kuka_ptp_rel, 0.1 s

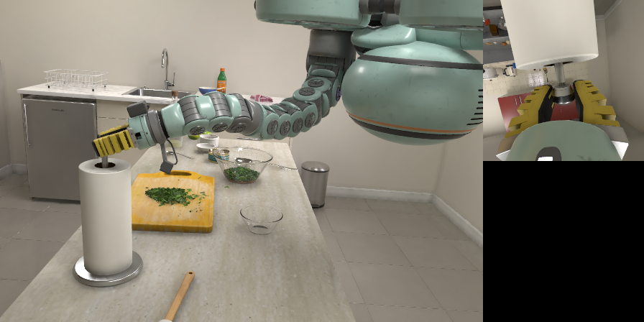R joints -107 23 8 10 -41 -18 49, 327 638 282, 55 76 -35, -81 59 0, 28. Torso joints 734. Camera -409 993 504, 67 -68 -29, -70 -71 7

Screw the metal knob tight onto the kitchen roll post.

PTP_REL {A1 -0.04, A2 0.31, A3 -0.16, A4 -0.43, A5 -1.28, A6 -0.03, A7 1.37}
GRIP(45.4)
